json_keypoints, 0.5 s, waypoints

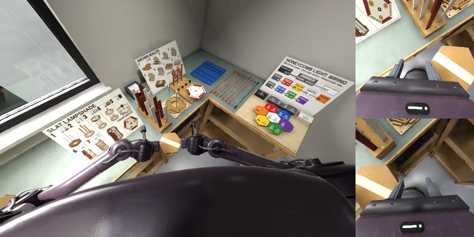R 364 -107 142, 44 -1 -90, -2 -100 0, 58. L 366 105 144, 44 0 -90, -1 -100 -1, 59. Base. Head -8 58. Camera 122 -10 788, 52 -7 -85, -14 -99 0
{"right": {"points": [310.2, -106.3, 249.6, 364.2, -68.4, 142.0, 362.9, -146.5, 142.2]}, "left": {"points": [313.8, 104.6, 251.5, 365.9, 65.3, 143.3, 366.7, 144.2, 143.9]}, "base": [0.0, 0.0, 0.000], "head": [-0.140, 1.013]}

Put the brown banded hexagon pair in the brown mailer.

{"right": {"points": [309.5, -105.2, 250.6, 363.4, -65.4, 143.5, 362.5, -144.8, 143.0]}, "left": {"points": [313.3, 102.9, 252.9, 365.3, 56.7, 145.2, 366.6, 146.9, 144.9]}, "base": [-0.7, 4.3, 0.006]}
